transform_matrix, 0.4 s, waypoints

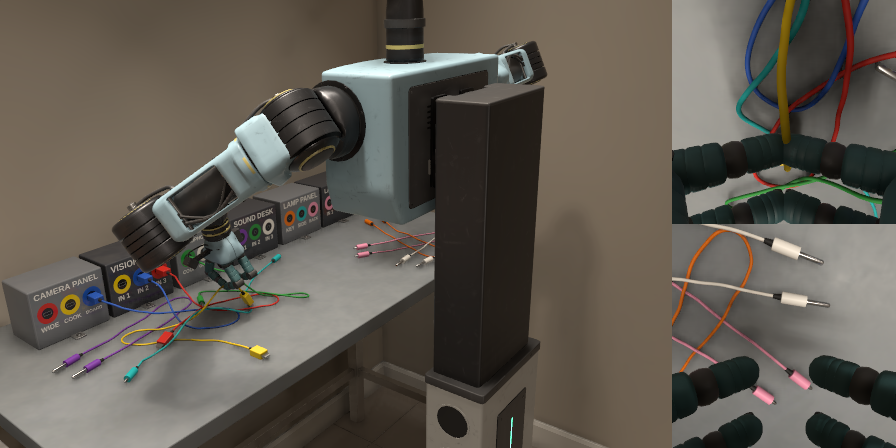R 332 -368 140, 0 0 -100, -26 97 0, 24, tips 19 -20 109, 19 20 109, -19 20 109, -19 -20 109. L 434 81 62, -1 -22 -97, 100 -6 0, 0, tips 19 5 107, 19 -5 107, -19 -4 108, -19 5 108. Base. Camera -559 895 641, 62 -71 -33, -77 -64 -4
right matrix: -0.966 -0.257 -0.001 0.332 -0.257 0.966 0.002 -0.368 0.001 0.002 -1.000 0.140; gripper: 0.024; thumb: 0.019 -0.020 0.109; index: 0.019 0.020 0.109; middle: -0.019 0.020 0.109; ring: -0.019 -0.020 0.109
left matrix: 0.054 0.998 -0.012 0.434 0.973 -0.055 -0.223 0.081 -0.223 0.000 -0.975 0.062; gripper: 0.000; thumb: 0.019 0.005 0.107; index: 0.019 -0.005 0.107; middle: -0.019 -0.004 0.108; ring: -0.019 0.005 0.108
base: 0.000 0.000 0.000

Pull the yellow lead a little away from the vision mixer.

right matrix: -0.966 -0.257 -0.002 0.332 -0.257 0.966 0.003 -0.369 0.001 0.004 -1.000 0.140
left matrix: 0.056 0.998 -0.007 0.434 0.989 -0.056 -0.140 0.080 -0.140 0.001 -0.990 0.076; thumb: 0.019 -0.009 0.094; index: 0.019 0.016 0.085; middle: -0.019 0.017 0.083; ring: -0.019 -0.017 0.083
